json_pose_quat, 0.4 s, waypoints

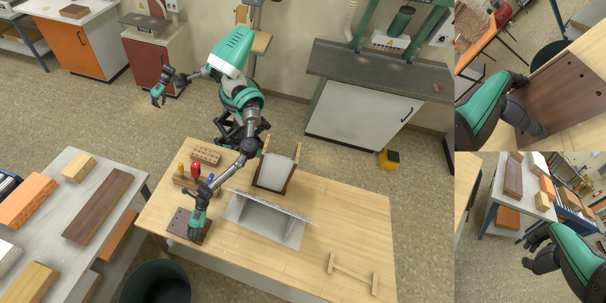R 536 -83 226, 4 0 -100, 95 31 4, 16, tips 15 31 125, 24 62 126, 6 62 125, -10 40 66, -21 39 59. L 617 649 27, 1 0 -100, -75 -67 -1, 96, tips 15 13 123, 21 -106 124, 3 -108 125, -12 -107 122, -28 -104 102. Base. Camera 684 1072 1209, -29 -53 -80, -89 45 3
{"right": {"position": [0.536, -0.083, 0.226], "rotation": [0.016, 0.586, 0.810, 0.010], "gripper": 0.016, "thumb": [0.015, 0.031, 0.125], "index": [0.024, 0.062, 0.126], "middle": [0.006, 0.062, 0.125], "ring": [-0.010, 0.040, 0.066], "little": [-0.021, 0.039, 0.059]}, "left": {"position": [0.617, 0.649, 0.027], "rotation": [0.004, -0.913, 0.408, -0.006], "gripper": 0.096, "thumb": [0.015, 0.013, 0.123], "index": [0.021, -0.106, 0.124], "middle": [0.003, -0.108, 0.125], "ring": [-0.012, -0.107, 0.122], "little": [-0.028, -0.104, 0.102]}, "base": [0.000, 0.000, 0.000]}

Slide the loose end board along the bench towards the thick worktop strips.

{"right": {"position": [0.538, -0.083, 0.225], "rotation": [0.013, 0.585, 0.811, 0.008], "thumb": [0.015, 0.031, 0.124], "little": [-0.021, 0.039, 0.060]}, "left": {"position": [0.634, 0.614, 0.024], "rotation": [-0.006, -0.912, 0.410, -0.004], "middle": [0.005, -0.106, 0.125], "ring": [-0.013, -0.107, 0.122], "little": [-0.028, -0.104, 0.103]}}
